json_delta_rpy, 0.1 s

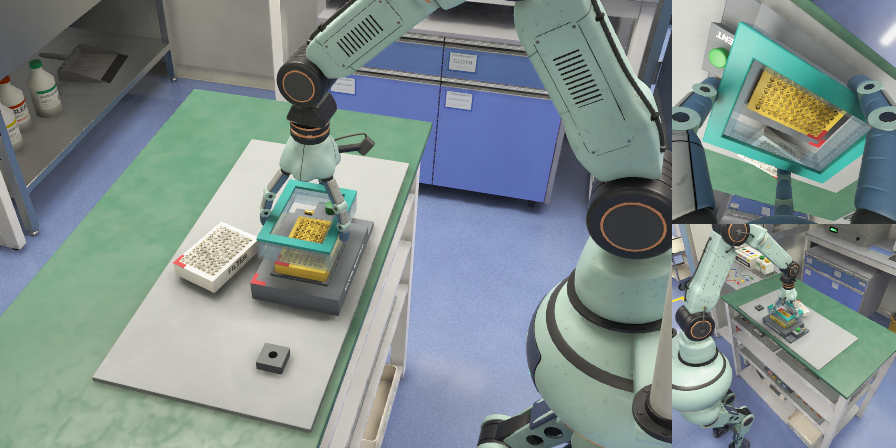R 447 -44 120, 2 -1 -100, 2 100 -1, 132, tips 0 -72 149, 65 37 148, -65 37 148. Base. Camera 137 881 901, 21 -74 -64, -96 -27 -1

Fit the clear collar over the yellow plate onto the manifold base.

{"arm": {"position": {"x": -1.3, "y": 0.3, "z": -5.6}, "grip": 0.82}}
